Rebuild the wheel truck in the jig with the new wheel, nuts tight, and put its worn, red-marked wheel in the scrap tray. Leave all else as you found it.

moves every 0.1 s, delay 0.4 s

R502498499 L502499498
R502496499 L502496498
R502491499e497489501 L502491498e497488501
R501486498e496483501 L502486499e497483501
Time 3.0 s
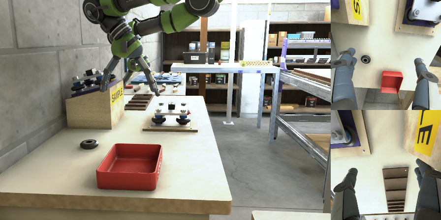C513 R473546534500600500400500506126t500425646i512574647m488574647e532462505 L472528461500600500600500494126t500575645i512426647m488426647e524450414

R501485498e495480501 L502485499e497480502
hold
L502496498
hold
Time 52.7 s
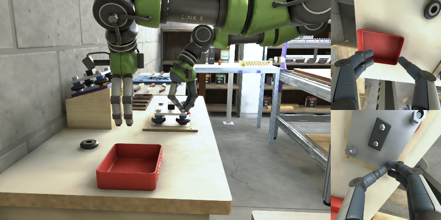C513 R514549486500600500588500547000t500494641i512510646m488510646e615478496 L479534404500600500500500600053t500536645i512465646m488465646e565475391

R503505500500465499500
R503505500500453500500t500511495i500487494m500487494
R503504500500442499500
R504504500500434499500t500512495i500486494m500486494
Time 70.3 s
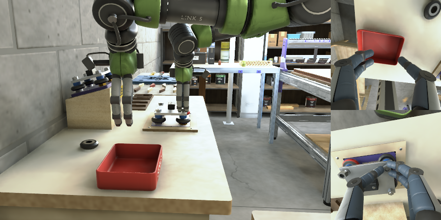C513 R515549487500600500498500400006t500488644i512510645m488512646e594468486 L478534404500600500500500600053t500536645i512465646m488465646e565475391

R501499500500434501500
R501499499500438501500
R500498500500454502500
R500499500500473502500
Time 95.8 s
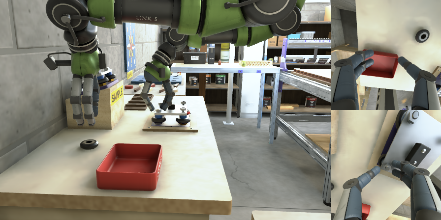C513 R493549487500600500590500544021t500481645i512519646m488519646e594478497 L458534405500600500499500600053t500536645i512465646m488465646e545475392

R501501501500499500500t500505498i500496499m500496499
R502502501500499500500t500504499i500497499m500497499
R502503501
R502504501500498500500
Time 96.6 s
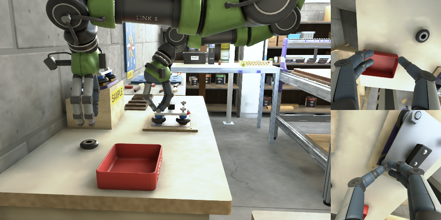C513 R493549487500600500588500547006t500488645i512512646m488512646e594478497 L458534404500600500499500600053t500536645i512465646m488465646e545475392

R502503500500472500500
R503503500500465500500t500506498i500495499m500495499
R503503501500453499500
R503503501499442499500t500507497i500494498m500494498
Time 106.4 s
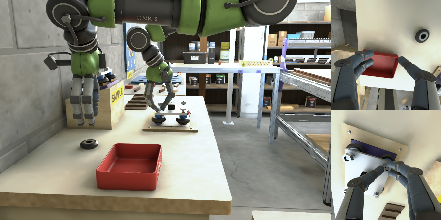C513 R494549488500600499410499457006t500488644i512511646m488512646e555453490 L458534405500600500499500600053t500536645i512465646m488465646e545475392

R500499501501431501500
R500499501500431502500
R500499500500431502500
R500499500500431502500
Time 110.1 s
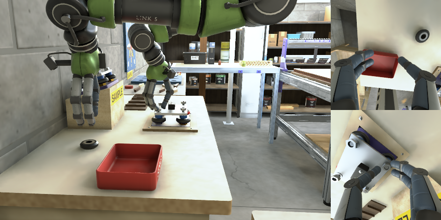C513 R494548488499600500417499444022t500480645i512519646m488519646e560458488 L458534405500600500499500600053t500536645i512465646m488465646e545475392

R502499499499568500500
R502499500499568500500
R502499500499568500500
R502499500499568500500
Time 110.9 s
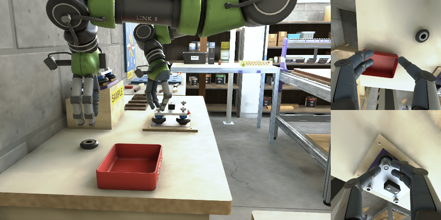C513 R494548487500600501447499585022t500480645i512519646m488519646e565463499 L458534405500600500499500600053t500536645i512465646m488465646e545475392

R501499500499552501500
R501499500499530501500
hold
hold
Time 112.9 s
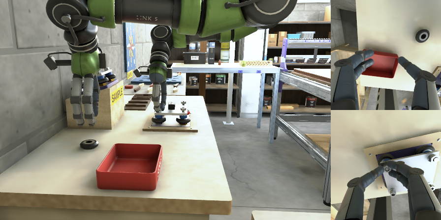C513 R494549487500600501508499600006t500488644i512511645m488513645e581473500 L458534404500600500499500600053t500536645i512465646m488465646e545475392

R502498502500431500500
R502498503500431501500
R502498503501431501500
R502498503501431500500
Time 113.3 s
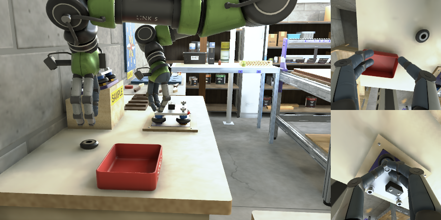C513 R494549487499600500435499576006t500488644i512511645m488512645e566463499 L458534404500600500499500600053t500536645i512465646m488465646e545475392

R501498503502431499500
R501498503501431499500
R500498502501431499500
R500498502501431500500
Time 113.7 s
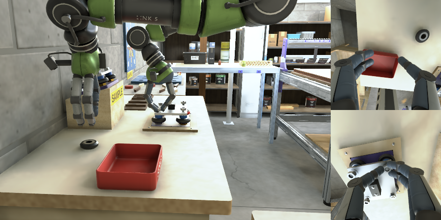C513 R495549488498600499400498506006t500488644i512511645m488512645e555453494 L458534405500600500499500600053t500536645i512465646m488465646e545475392

R500499502501431500500
R500499501501431501500
R499499501501431501500
R499499501501431501500
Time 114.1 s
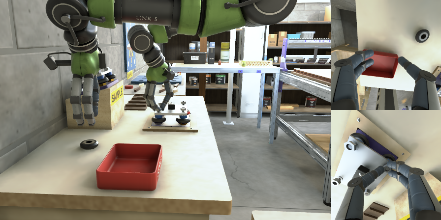C513 R494549488500600499426499432006t500488644i512511645m488512645e558456489 L458534405500600500499500600053t500536645i512465646m488465646e545475392

R500499500501431501500
R500499500501431501500
R500499500500431501500
R500499499500432501500
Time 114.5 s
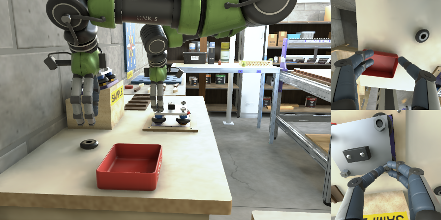C513 R494549488501600499497499400006t500489644i512511645m488512645e573467487 L458534405500600500499500600053t500536645i512465646m488465646e545475392

R501499499499435502500
R501499499499438502500
R501499500499453502500
R501499500500473502500
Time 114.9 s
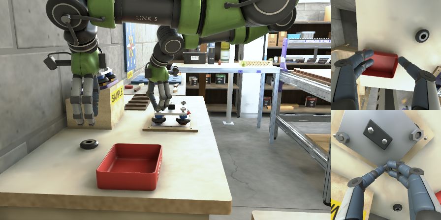C513 R493549488502600500570499429006t500489644i512511645m488512645e587475490 L458534405500600500499500600053t500536645i512465646m488465646e545475392

hold
R501499501
Rt500512495m500491497
Rt500508497i500494498m500494498
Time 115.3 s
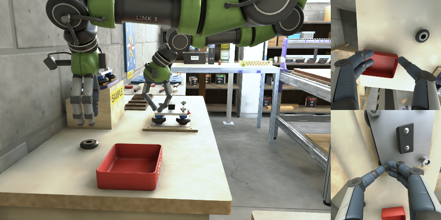C513 R493549488501600501599499487006t500489644i512511645m488512645e595478494 L458534405500600500499500600053t500536645i512465646m488465646e545475392

Rt500505498i500496499m500496499
Rt500501500i500499500m500499500
R502499501500501500500t500499500i500501500m500501500
R502499501500503500500t500498500i500502500m500502500
R502498501500509500500t500497499i500503499m500503499
R502496501500525500500i500503500
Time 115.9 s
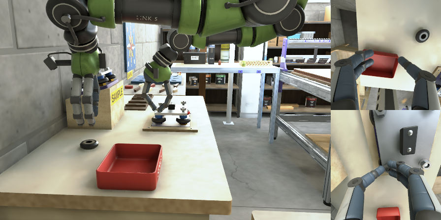C513 R493549488500600500600500492007t500488644i512512646m488513646e596479495 L458534404500600500499500600053t500536645i512465646m488465646e545475392

R502495501500543500500t500498500i500503500m500503500
R501495501500557500500
R501497501500564500500t500497501i500502501m500500501
R501498501500567501500t500497501i500502501m500501501
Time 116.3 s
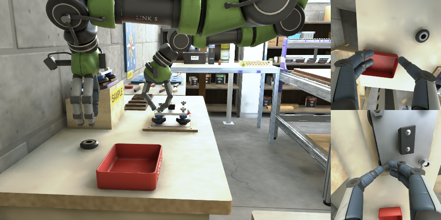C513 R493549488500600501599500485012t500485644i512514646m488516645e596479494 L458534405500600500499500600053t500536645i512465646m488465646e545475392

R501499502501568501500t500497501i500502501
R502499501501569501500i500502500
R502498501501569500500t500498500m500501500
R503498501500568500500
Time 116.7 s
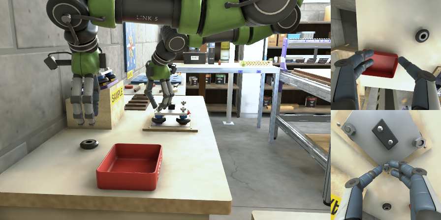C513 R494548488501600500571499429017t500483645i512517646m488518646e591477492 L458534405500600500499500600053t500536645i512465646m488465646e545475392

R503498501500568500500t500499500
R503499501500568499500
R503498500500568499500
R503498500500568499500
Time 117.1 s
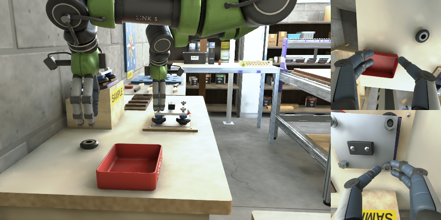C513 R494548488500600500498500400021t500481645i512519646m488518646e578471488 L458534405500600500499500600053t500536645i512465646m488465646e545475392

R503498500500568500500
R503498500500569500500
R503498500500569500500
R503498500500569500500
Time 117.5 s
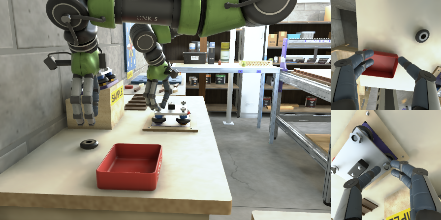C513 R494548488500600500427500431022t500480645i512519646m488519646e562460488 L458534405500600500499500600053t500536645i512465646m488465646e545475392

R502498499499568500500
R502499499499568500500
R501498499499568500500
R502499500499568500500
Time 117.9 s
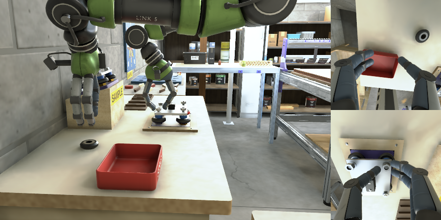C513 R494548488499600501400499505022t500480645i512519646m488519646e554452492 L458534405500600500499500600053t500536645i512465646m488465646e545475392

R501499500499568500500
R501499500499568501500
R501499500500568501500
R501499500500568501500
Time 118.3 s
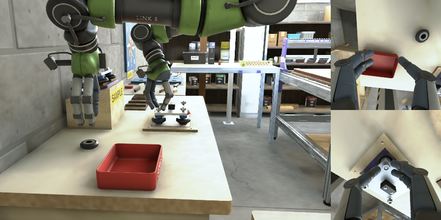C513 R494548487500600501434499575022t500480645i512519646m488519646e562460498 L458534405500600500499500600053t500536645i512465646m488465646e545475392

R501499500499566501500
R501499500499548501500
R501499500499527501500
hold
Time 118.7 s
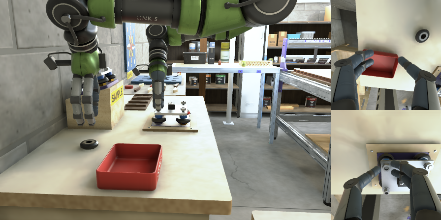C513 R494548487500600501507499600022t500480645i512519646m488519646e577471500 L458534405500600500499500600053t500536645i512465646m488465646e545475392

hold
hold
hold
R502502500t500504500i500496500m500496500
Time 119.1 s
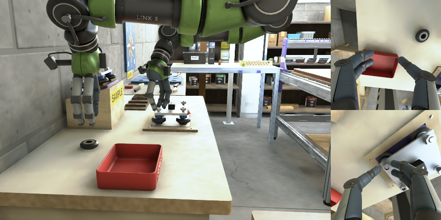C513 R493547487500600500556500583022t500480645i512519646m488519646e588476499 L459534405500600500499500600053t500536645i512465646m488465646e545475392

R502505500500499500500
Rt500505500i500496500m500496500
R501502500500499500500t500505500i500495500m500496500
R501500501500498500500t500505500i500495500m500496500
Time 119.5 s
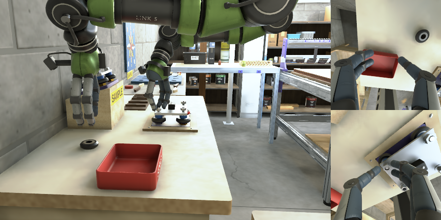C513 R493548487500600500557500582022t500480645i512519646m488519646e589476499 L458534405500600500499500600053t500536645i512465646m488465646e545475392

R501500501500493500500t500501500i500501500m500501500
R502500501500475500500t500504498i500497499m500497499
R502500500500455500500t500509496i500494497m500493497
R502499500500440500500t500513494i500491496m500490496
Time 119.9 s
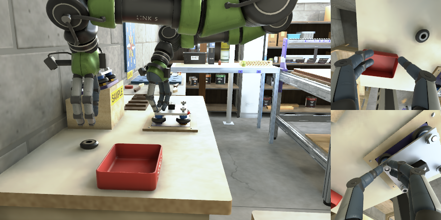C513 R493549487500600500556500583011t500486645i512514647m488515646e589476499 L458534405500600500499500600053t500536645i512465646m488465646e545475392

R502499500500434500500t500513494i500491496m500490496
R502498501500432500500t500513494m500490496
R503498501500431499500
R502498502500431499500
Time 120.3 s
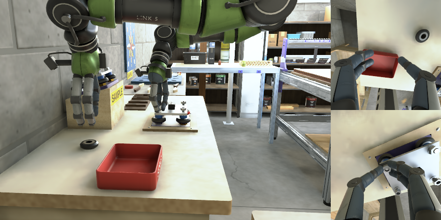C513 R494549487500600501527499596008t500487645i512512646m488513646e584474499 L459534404500600500499500600053t500536645i512465646m488465646e545475392

R502498502500432499500
R502498502500432500500
R502498503500432500500
R502498503501431500500
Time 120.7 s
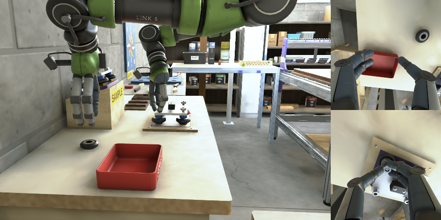C513 R494549487499600501450499587006t500488644i512511645m488512645e570466499 L458534405500600500499500600053t500536645i512465646m488465646e545475392

R501498503501431500500
R501498503501431500500
R500498502501431499500
R500498502502431500500
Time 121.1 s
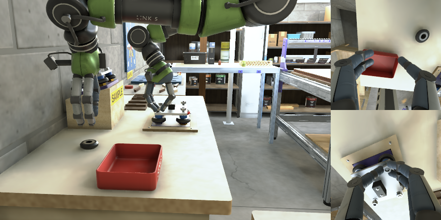C513 R495549487499600500403499525006t500488644i512511645m488512645e556455496 L458534405500600500499500600053t500536645i512465646m488465646e545475392

R500498502502431500500
R500498502501431501500
R499499501501431501500
R500499501501431501500t500511495i500493497m500493497
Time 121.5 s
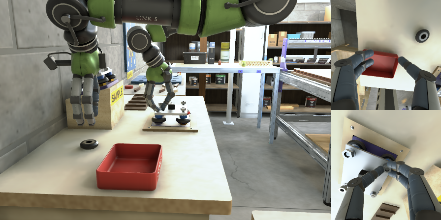C513 R494549488500600499414499448006t500488644i512511645m488512645e555453490 L458534405500600500499500600053t500536645i512465646m488465646e545475392

R500499501501431501500t500509496i500494498m500494498
R500499501501432501500t500508496m500495498
R500499500500432500500t500510496i500493498m500493498
R500499500500432501500t500511495i500492497m500492497
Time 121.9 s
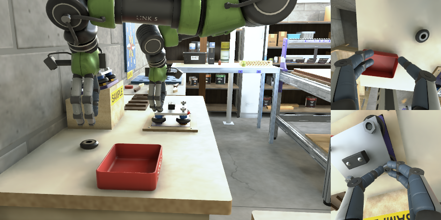C513 R494549488500600499478499402006t500488644i512511645m488512645e569465487 L458534405500600500499500600053t500536645i512465646m488465646e545475392

R500499500500432501500t500512495i500491497m500491497
R501499499500434501500t500513494i500490496
R501499499500438501500
R500499500499453502500
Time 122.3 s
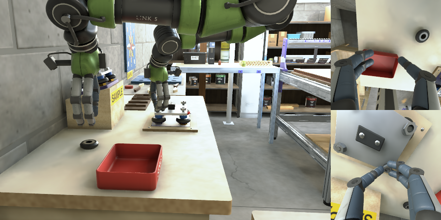C513 R493549488501600500554499416007t500488644i512511646m488512646e584474489 L458534405500600500499500600053t500536645i512465646m488465646e545475392

R500499501499473502500
R501499501
hold
hold
